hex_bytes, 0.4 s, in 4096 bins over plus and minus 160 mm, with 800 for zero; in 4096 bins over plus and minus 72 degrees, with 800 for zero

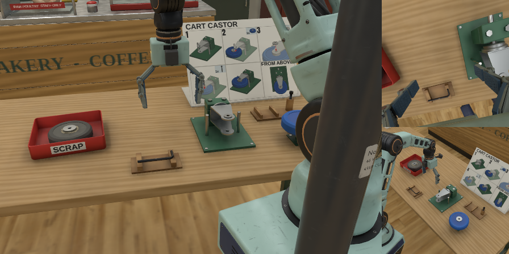R -59 392 870, 0 100 0, 98 0 18, 136. Base. Camera 509, -1 47 88, 100 1 0

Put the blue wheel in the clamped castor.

70FCD1809800800800032800800800
